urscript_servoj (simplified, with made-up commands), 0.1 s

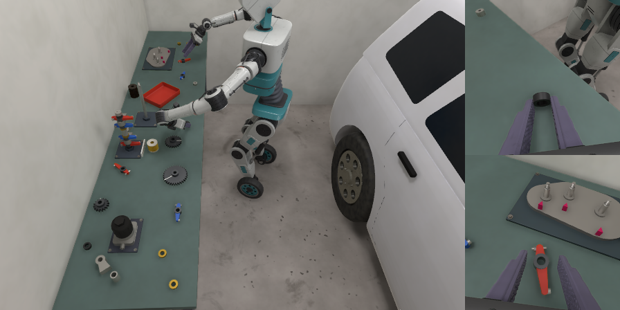R joints 83 44 -98 75 -87 37 -8, 678 -211 68, 52 38 -77, 59 -81 0, 51. L joints 72 81 -101 73 -40 80 -121, 350 426 20, -8 -70 -71, -99 12 0, 28. Torso joints 345. Base. Camera -294 1504 1129, 21 -64 -74, -93 -35 4
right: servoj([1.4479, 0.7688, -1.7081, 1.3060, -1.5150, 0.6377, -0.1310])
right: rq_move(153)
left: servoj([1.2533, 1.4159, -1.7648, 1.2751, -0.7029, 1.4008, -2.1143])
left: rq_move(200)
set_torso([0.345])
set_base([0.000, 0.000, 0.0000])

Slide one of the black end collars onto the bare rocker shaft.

left: rq_move(170)
